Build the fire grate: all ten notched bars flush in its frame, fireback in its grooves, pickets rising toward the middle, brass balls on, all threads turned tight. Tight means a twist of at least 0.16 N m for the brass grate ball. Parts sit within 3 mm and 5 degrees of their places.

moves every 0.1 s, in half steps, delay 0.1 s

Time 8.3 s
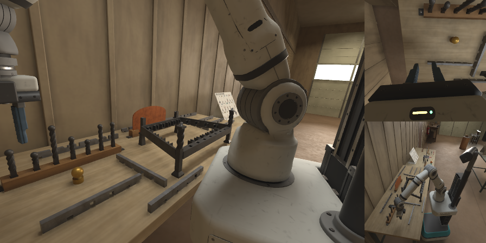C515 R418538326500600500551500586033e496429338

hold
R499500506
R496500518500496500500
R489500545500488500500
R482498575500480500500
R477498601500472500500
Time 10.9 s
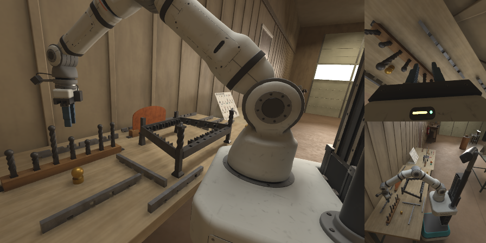C515 R400553404500600500463500593033e477451374

R490560577500436500500
R489560574500440500500
R493558560500450500500
R494552543500462500500
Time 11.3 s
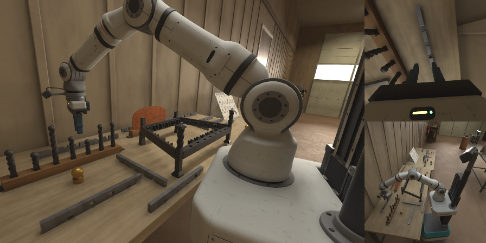C515 R398566419501600500428501569033e472463384

R497534523500478500500
R499518508
hold
R500502500
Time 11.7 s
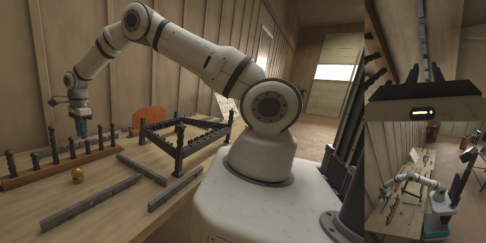C515 R398571422501600500421501562033e471467386

R500500500
hold
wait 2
R502504501
R502510501
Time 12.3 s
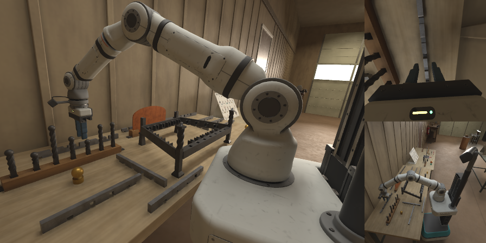C515 R398571422501600500422501562033e471468386

R501524503
R501536503
R501538503
R500530500501500503500
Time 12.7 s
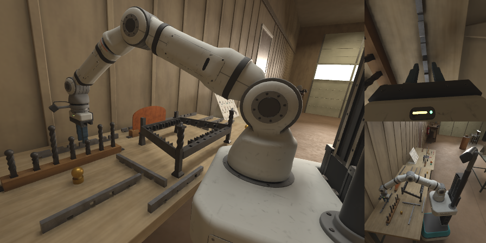C515 R398577423501600500422501562033e469471387

R500518500
R500508500
R500502500
hold
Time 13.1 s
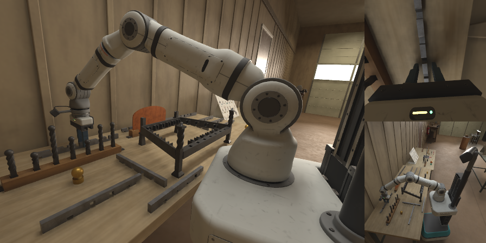C515 R398580423500600500422500562033e469472387

R501500498500500500466
hold
hold
hold
hold
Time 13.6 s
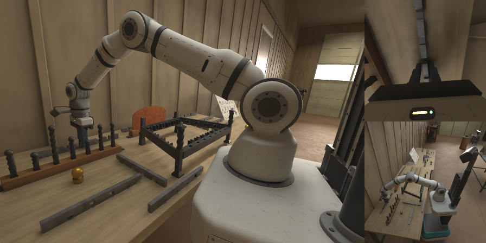C515 R398580422500600500422500562013e469472387

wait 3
R502496501
R504488502
R509464504
R517434506
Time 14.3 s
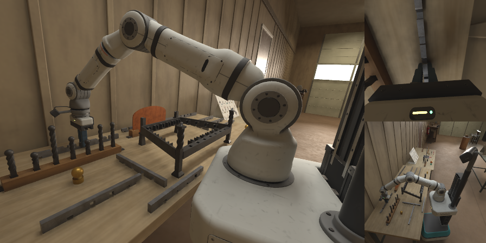C515 R399580423500600500422500562011e470470387

R532402508
R548390510
R557384515
R563390515
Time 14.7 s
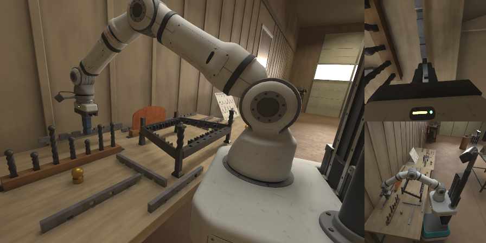C515 R406560425500600500422500562011e480454385

R573404517
R587426521
R600454525500498500500
R613476526
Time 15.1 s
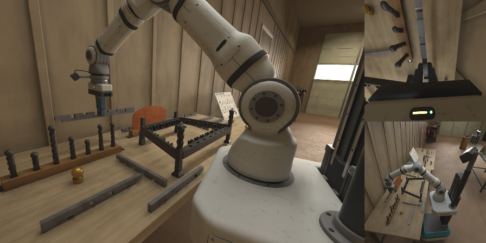C515 R422543429499600500421499562011e494439384

R623488529
R625492529
R625496529499500497500
R623498529
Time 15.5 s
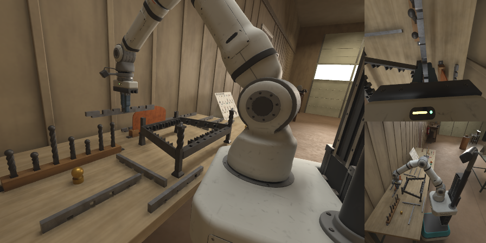C515 R448542435499600500421499561011e508430384

R622504530
R623508529
R623514529
R620518530500500500500
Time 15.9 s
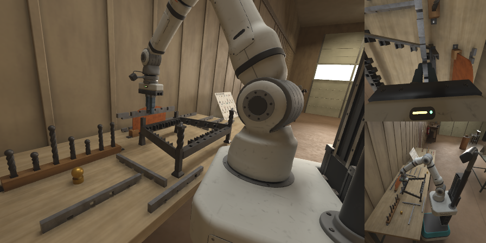C515 R474544441500600500421500561011e521425386

R615522527
R605526525
R580528518
R552526512
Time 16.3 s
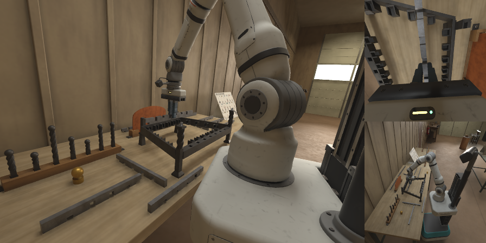C515 R497549447499600500421500561011e529425389

R525518507501498498500
R509510504
hold
hold
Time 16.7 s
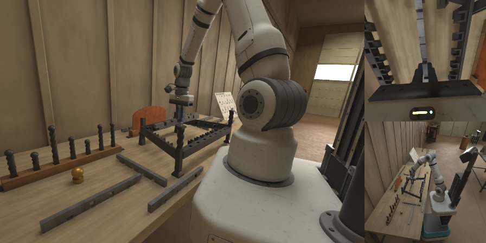C515 R502554448500600500420500560011e529426392

hold
hold
R500500500
R502504501
R502506501501500503500
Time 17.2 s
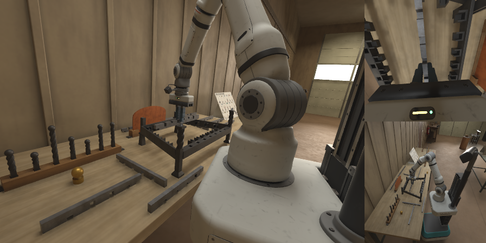C515 R502555448500600500420500560011e529426392

R502504501
R500506500
R500508500
R500508500
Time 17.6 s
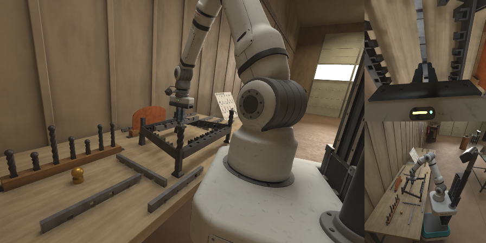C515 R502557448499600500420499560011e528427394

R500506500
R500506500
R500506500
R502506501
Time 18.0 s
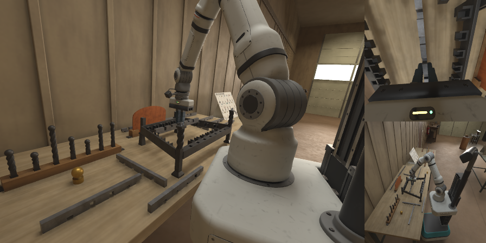C515 R502559448499600500420499560011e528428395

R502508501
R502508501
R500508500
R500506500
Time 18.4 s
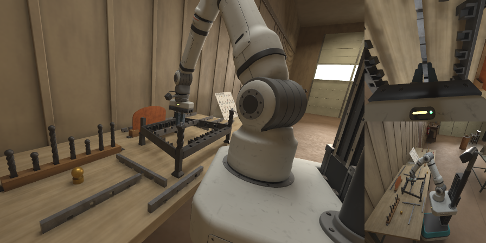C515 R502562448499600500420499560011e527429397

R500506500
R500504500
hold
R501500498
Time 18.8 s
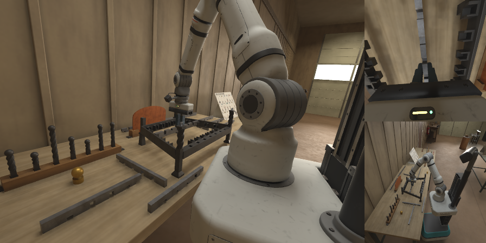C515 R502563449499600501420499560011e526430398

hold
hold
R500496500500500500500 B500500500
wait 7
R500500500500500500522
hold
hold
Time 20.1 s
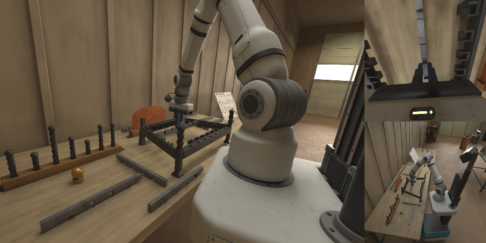C515 R502563449499600501420499561018e526430398

hold
hold
hold
R501498498
R501496498
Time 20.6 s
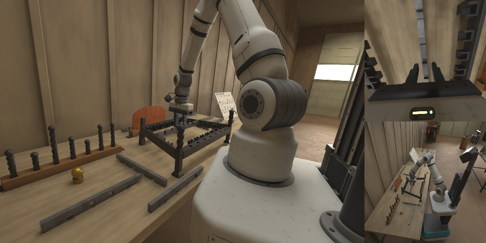C515 R502563449499600501420499561033e526430398

R500488500
R496466505
R487442514499498502500
R467434534500494500500
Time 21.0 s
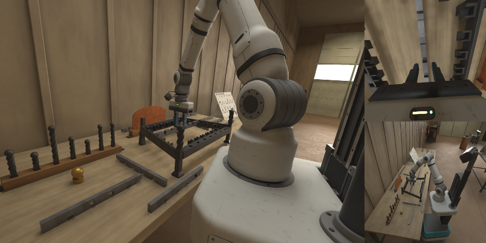C515 R501558449499600501420499560033e528427394

R447442555498490499500
R428454573498486499500
R419462582500484500500
R417470583500484500500
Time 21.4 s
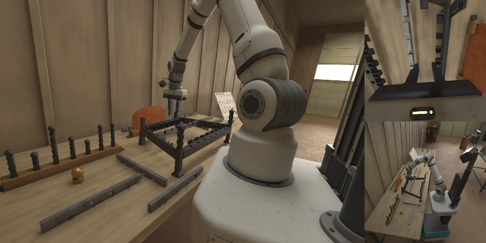C515 R489546461499600500416500554033e523431398

R422480581500484500500
R439502563500488500500
R460518541502492501500
R480522520502496501500
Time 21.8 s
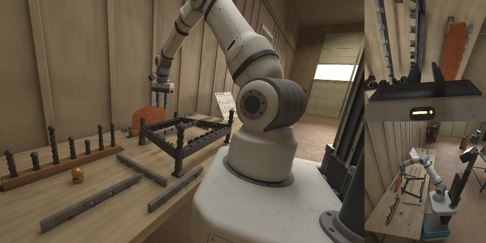C515 R475544476500600499411500545033e515441407

R492516508
hold
hold
hold
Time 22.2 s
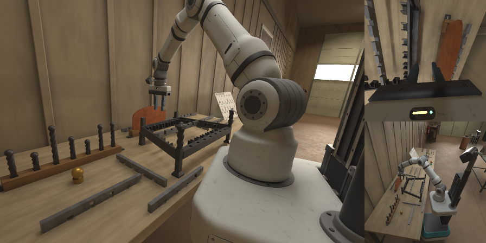C515 R473547478500600500410500544033e514442408

R505500504500498500500
R509496510500496500500
R523488528500488500500
R539478546500480500500
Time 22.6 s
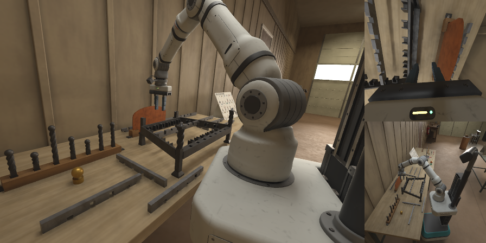C515 R475546480500600500408500540033e516443409

R554472566500474500500
R562468578500468500500
R563468580500466500500
R561474575500468500500
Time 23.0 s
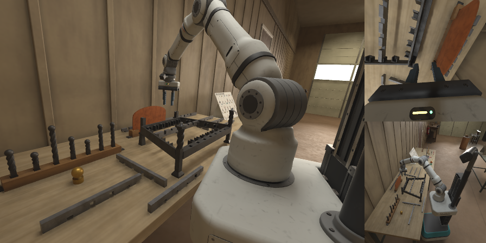C515 R487539496500600500402500519033e521447416

R548488559500476500500
R532502541500482500500
R517508521
R506506507
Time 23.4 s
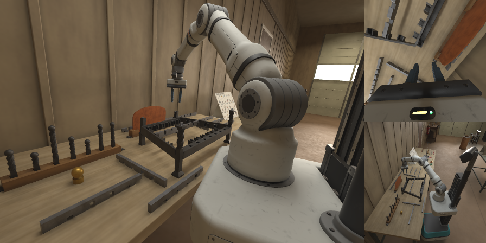C515 R495539505500600500400500505033e525452421

R502502501
hold
hold
R494500499
R483500499500504500500
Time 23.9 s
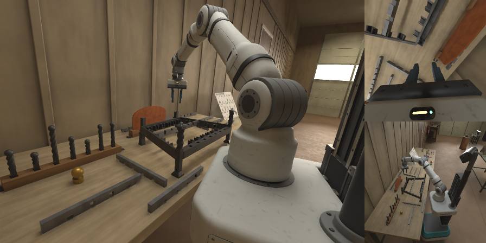C515 R495539505500600500400500506033e525452422

R455502497500514500500
R427502496500524500500
R399502496501534498500
R382502495501538498500
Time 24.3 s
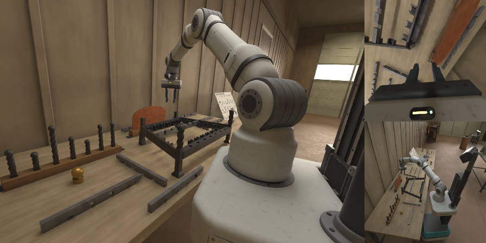C515 R481539504500600500402500522033e517457422

R378508494500540500500
R382520494502538501500
R399546495502532501500
R417572496500526500500
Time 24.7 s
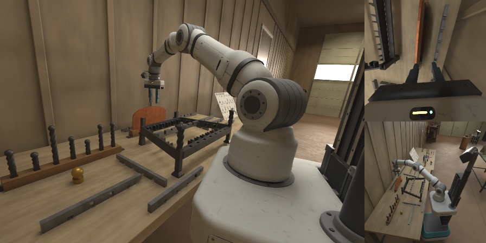C515 R456544503500600500412500547033e504471424

R435594497499522502500
R448604499501518503500
R459596499502514501500
R470580500500510500500
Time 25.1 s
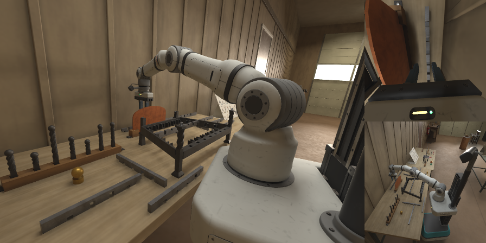C515 R445564502500600500419500559033e496490427

R485552500
R496524500
R500504500502500501500
hold
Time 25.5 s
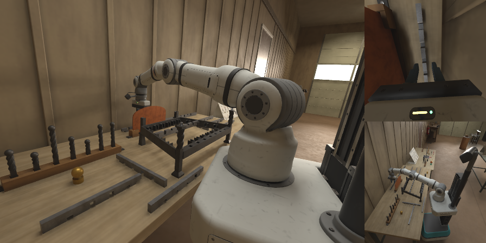C515 R442572502500600500420500560033e495497427

hold
hold
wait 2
R502504501
R504510502
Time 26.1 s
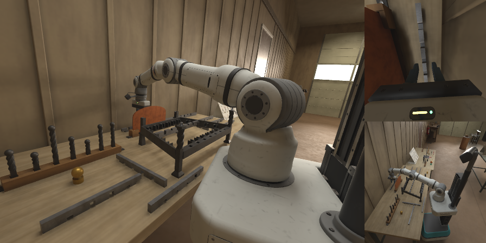C515 R442572503500600500420500560033e495496427

R507522503
R509530504
R507532503
R503528503
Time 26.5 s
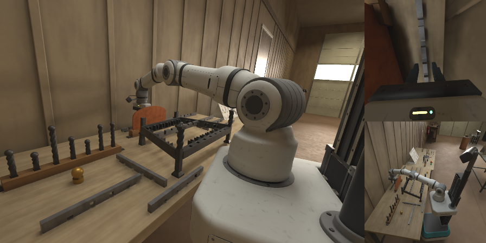C515 R444577503500600500420500560033e495499428

R500518500
R500510500
hold
hold
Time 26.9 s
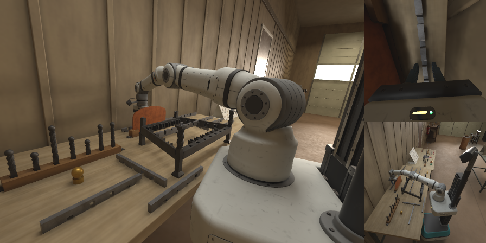C515 R444580503500600500420500560033e495501428

hold
R500498500500500500466
hold
hold
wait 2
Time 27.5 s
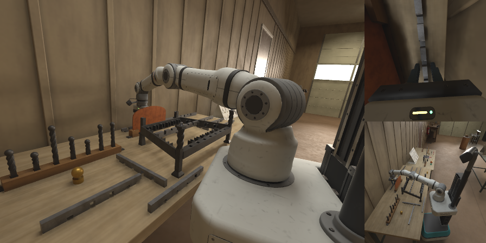C515 R444580504500600500420500560019e495501428

hold
R500500500
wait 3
R500496500
R501488498
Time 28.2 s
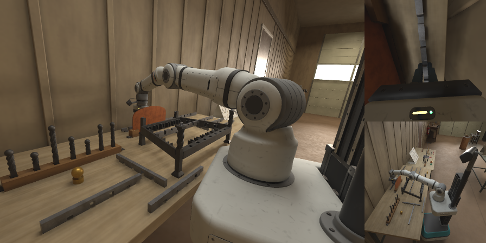C515 R444580503500600500420500560012e495501428

R503464497
R507434494
R512404488
R521386479
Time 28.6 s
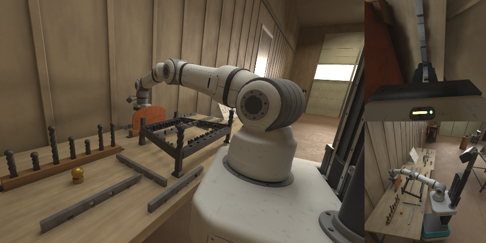C515 R445572503500600500420500560012e496490427

R528378471
R535382465
R541396457
R549412450
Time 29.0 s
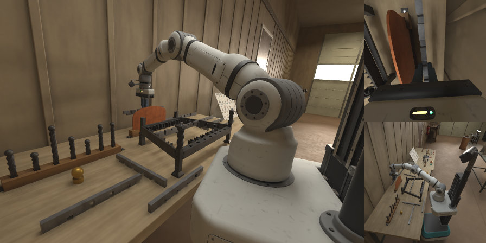C515 R451548496500600500420500560012e502465420

R562440434
R574470423
R581494416
R585506413
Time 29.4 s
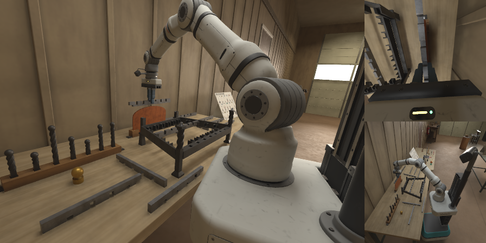C515 R464539482500600501420499560012e512443407

R585516413
R582522414
R575532420
R567542429
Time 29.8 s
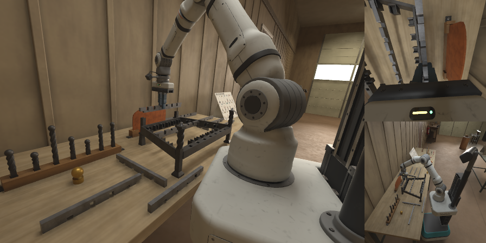C515 R481544464500600501420499560012e521431397

R550546448
R530542467
R513526486
R504510495
